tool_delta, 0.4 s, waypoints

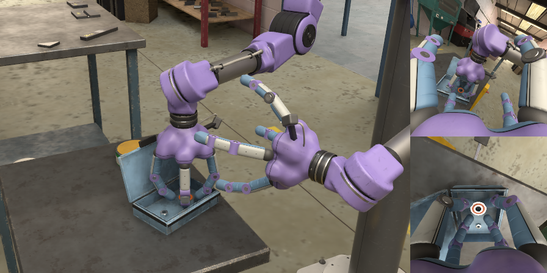R -41 652 990, 0 100 0, 5 0 -100, 43, tips 0 -32 179, 32 0 179, 0 31 179, -31 0 179. L 64 458 909, -78 -2 62, 21 -95 23, 195, tips 0 110 179, 110 0 179, 0 -110 178, -110 0 179. Camera 683, 0 45 89, 100 -1 0

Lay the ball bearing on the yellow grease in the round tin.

R500500510500500499500t500501500i500500500m500500500r500500500 L501500500500500500500t500500500m500500500
